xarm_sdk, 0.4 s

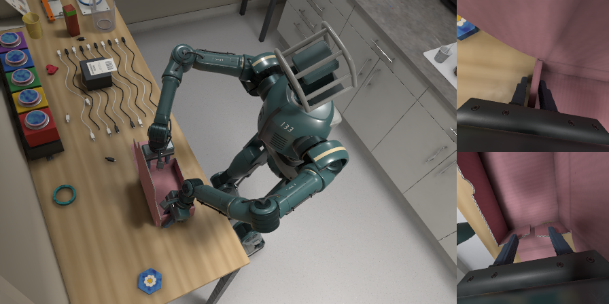R 506 -117 80, 0 -1 -100, 100 -6 0, 61. L 556 97 24, 47 6 -88, -9 -99 -11, 24. Base. Camera 801 602 1415, -36 -42 -83, -89 43 17
right.set_servo_cartesian([506.2, -116.7, 79.5, -179.7, 0.4, 86.8])
right.set_gripper_position(474)
left.set_servo_cartesian([555.6, 97.5, 24.0, -172.7, -27.5, -8.3])
left.set_gripper_position(183)
base.move(0.0, 0.0, 0.0)

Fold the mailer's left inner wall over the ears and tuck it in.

right.set_servo_cartesian([503.0, -128.8, 105.0, -179.4, 0.2, 81.8])
right.set_gripper_position(406)
left.set_servo_cartesian([559.5, 96.4, 15.8, -177.2, -30.1, -4.2])
left.set_gripper_position(12)
base.move(0.1, -0.3, -0.1)
